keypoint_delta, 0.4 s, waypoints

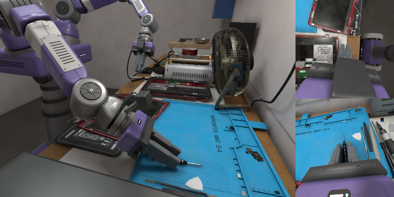R 61 277 307, 82 54 -15, -18 0 -98, 22. L -39 198 766, -21 82 -53, -93 0 37, 3. Camera 298, 1 41 91, 100 -2 0

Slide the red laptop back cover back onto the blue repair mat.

R496486501501500499501500499 L500500500496500502504500498
